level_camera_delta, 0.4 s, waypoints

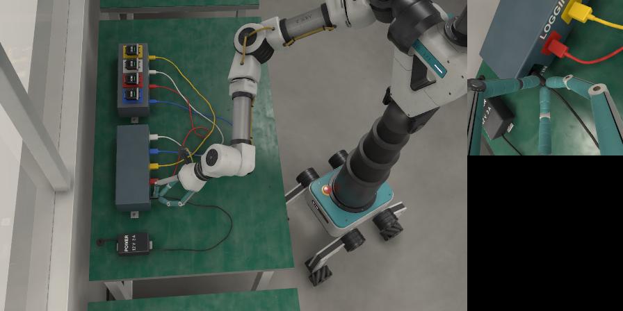R -133 1505 608, -61 79 -5, 79 61 7, 7, tips 0 -15 198, 7 4 201, -6 3 201. Base. Camera 1544, 5 89 45, 100 -6 0

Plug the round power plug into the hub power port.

R484499502500501501509t500502499i480488492m520488492
